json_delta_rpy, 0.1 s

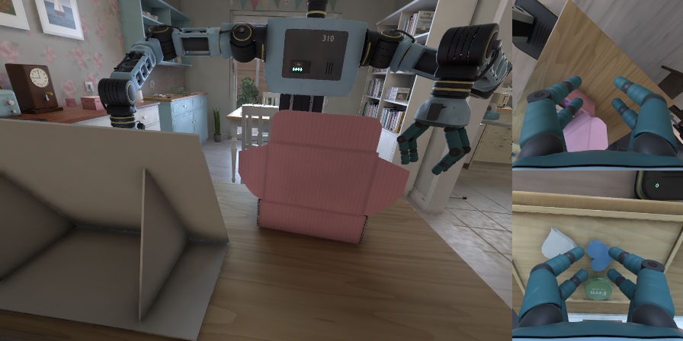R 363 -519 47, -1 0 -100, -1 100 0, 32, tips 19 -25 130, 19 22 130, -19 22 130, -19 -23 129. L 468 214 171, 0 0 -100, 81 59 0, 43, tips 19 30 131, 19 -30 131, -19 -30 131, -19 30 131. Base. Camera 958 -128 323, -92 -4 -38, -7 100 5

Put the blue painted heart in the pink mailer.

{"right": {"position": {"x": 0.7, "y": 0.8, "z": -1.4}, "grip": 0.39}}
